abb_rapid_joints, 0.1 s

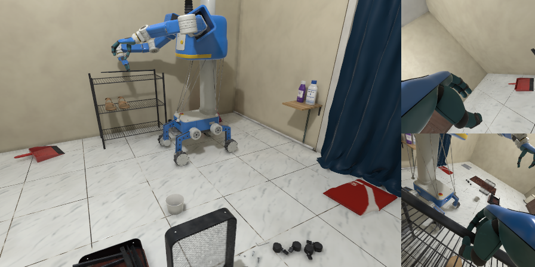R joints 21 58 -12 73 91 -102 -83, 453 -441 680, -23 -10 -97, 0 99 -11, 6, tips 16 32 107, 18 60 108, 7 45 62. L joints 63 71 -67 124 26 -51 74, 602 127 864, 40 -13 -91, -86 28 -42, 50, tips 15 -15 124, 22 -79 125, 4 -80 125. Torso joints 454. Base. Camera 859 1718 983, -43 -81 -40, -89 47 0
T_ROB_R: MoveAbsJ [20.5,58.5,-11.8,73.5,91.1,-102.3,-83.3], vmax, fine, tool0;
T_ROB_R: g_MoveTo 5.9;
T_ROB_R: Set_thumb [15.9,31.7,106.9];
T_ROB_R: Set_index [17.9,60.5,108.3];
T_ROB_R: Set_middle [6.8,44.8,62.3];
T_ROB_L: MoveAbsJ [63.5,71.0,-67.0,124.3,26.2,-50.6,74.1], vmax, fine, tool0;
T_ROB_L: g_MoveTo 49.8;
T_ROB_L: Set_thumb [15.2,-14.5,124.0];
T_ROB_L: Set_index [21.5,-78.9,125.2];
T_ROB_L: Set_middle [4.2,-79.7,124.9];
Set_torso [454.1];
Set_base [0.0,0.0,0.0];

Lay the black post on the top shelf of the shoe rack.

T_ROB_R: MoveAbsJ [21.0,58.9,-12.9,66.1,89.5,-102.5,-90.8], vmax, fine, tool0;
T_ROB_R: g_MoveTo 0.0;
T_ROB_R: Set_thumb [16.8,39.8,100.3];
T_ROB_R: Set_index [19.4,51.2,104.1];
T_ROB_R: Set_middle [6.8,44.8,62.2];
T_ROB_L: MoveAbsJ [63.4,71.0,-66.9,124.3,26.2,-50.5,74.1], vmax, fine, tool0;
T_ROB_L: Set_thumb [15.7,-15.1,124.0];
T_ROB_L: Set_index [21.6,-79.1,125.2];
T_ROB_L: Set_middle [4.2,-79.6,124.9];
Set_base [0.1,-0.3,0.0];
